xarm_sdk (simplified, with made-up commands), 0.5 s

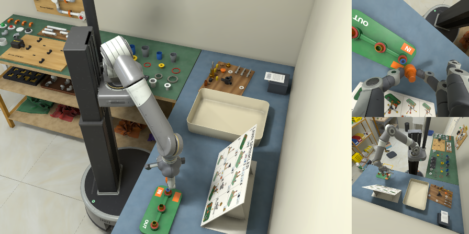R 308 -464 120, -3 15 -99, -18 97 15, 26, tips 0 -26 176, 30 102 174, 0 24 177, -30 95 176. Base. Camera 337 -1371 1413, 0 70 -71, 100 -1 0
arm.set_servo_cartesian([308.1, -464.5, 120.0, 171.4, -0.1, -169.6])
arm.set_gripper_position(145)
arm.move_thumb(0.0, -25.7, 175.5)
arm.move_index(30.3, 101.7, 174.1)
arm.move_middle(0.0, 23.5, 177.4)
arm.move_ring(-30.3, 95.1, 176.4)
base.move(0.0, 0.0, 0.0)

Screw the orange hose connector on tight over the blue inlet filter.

arm.set_servo_cartesian([301.8, -483.7, 90.2, 172.2, -0.3, -170.8])
arm.set_gripper_position(64)
arm.move_thumb(0.0, -10.5, 170.6)
arm.move_index(30.3, 108.1, 169.6)
arm.move_middle(0.0, 2.3, 169.2)
arm.move_ring(-30.3, 95.8, 175.8)
base.move(-0.1, 0.0, 0.0)
